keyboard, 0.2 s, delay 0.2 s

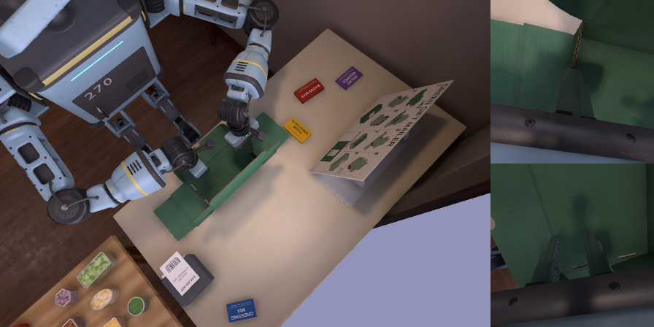R -234 979 311, 16 99 6, 67 -6 -74, 28. L -68 960 373, 16 97 -20, -73 -2 -68, 0. Base. Camera 1049, -8 95 31, 100 9 0

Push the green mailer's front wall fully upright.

R> a34 r11 w11 k4 j1 x28
